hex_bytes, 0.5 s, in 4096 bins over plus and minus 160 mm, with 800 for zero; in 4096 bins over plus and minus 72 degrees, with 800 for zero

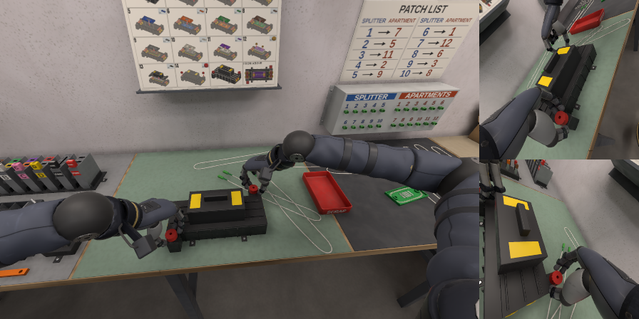R 45 448 420, 0 100 0, -76 0 65, 31, tips 16 24 124, 24 70 126, 6 70 125, -10 40 61, -21 39 55. L -173 449 261, -1 100 0, -50 -1 -87, 29, tips 15 -25 124, 24 -69 125, 6 -70 125, -10 -41 59, -22 -40 54. Base. Head -20 39. Camera 519, 0 62 78, 100 0 0

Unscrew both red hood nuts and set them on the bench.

80A8048067FD802CA6AF07F48138008017E47F98007E87FD8017FE8317FF7FF8267F87F68028047FECA0AF67FE7EF80C80280D8088028118038018018377FD806822800800800800800
